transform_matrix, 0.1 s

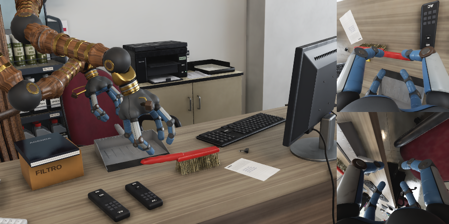R 453 193 88, 47 -9 -88, 5 100 -7, 74, tips 0 -46 179, 47 0 179, 0 47 179, -47 0 179. L 810 -166 120, 32 14 -94, 3 -99 -14, 74, tips 0 46 179, 47 0 179, 0 -47 179, -47 0 179. Camera 1227 -1136 523, -34 90 -28, 94 34 -5
right matrix: -0.882 0.055 0.468 0.453 0.016 0.996 -0.086 0.193 -0.471 -0.068 -0.880 0.088; gripper: 0.074; thumb: 0.000 -0.046 0.179; index: 0.047 0.000 0.179; middle: 0.000 0.047 0.179; ring: -0.047 0.000 0.179
left matrix: 0.948 0.027 0.318 0.810 -0.018 -0.990 0.137 -0.166 0.319 -0.135 -0.938 0.120; gripper: 0.074; thumb: 0.000 0.046 0.179; index: 0.047 0.000 0.179; middle: 0.000 -0.047 0.179; ring: -0.047 0.000 0.179

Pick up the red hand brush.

right matrix: -0.882 0.055 0.468 0.453 0.017 0.996 -0.087 0.193 -0.471 -0.069 -0.880 0.084
left matrix: 0.948 0.027 0.318 0.809 -0.018 -0.990 0.137 -0.167 0.319 -0.136 -0.938 0.116; thumb: 0.000 0.047 0.179; middle: 0.000 -0.046 0.179; ring: -0.046 0.000 0.179
